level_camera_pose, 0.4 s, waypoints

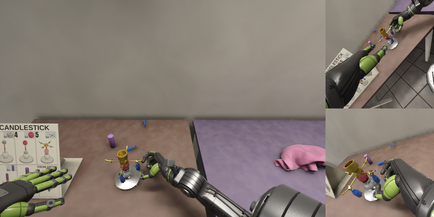R -88 545 369, -88 47 2, 2 -1 100, 18, tips 17 24 106, 17 70 108, 7 43 74, -10 40 66, -22 40 59. L -302 417 151, 0 100 1, -32 1 -95, 47, tips 69 -88 87, 34 -144 96, 6 -155 100, -23 -148 93, -49 -123 83. Base. Camera 625, 0 58 82, 100 0 0
R478636342412547502502499600018t500500500i500500500m500500500r500500500l500500500 L425604288500600501468501405047t500500500i500500500m500500500r500500500l500500500 B500500500

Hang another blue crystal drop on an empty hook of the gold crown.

R482633342411546502502499600017t500500501i500501500m500500499r500500499l501499501 L424604288500600501468501405047i500498497m500498497l500500498
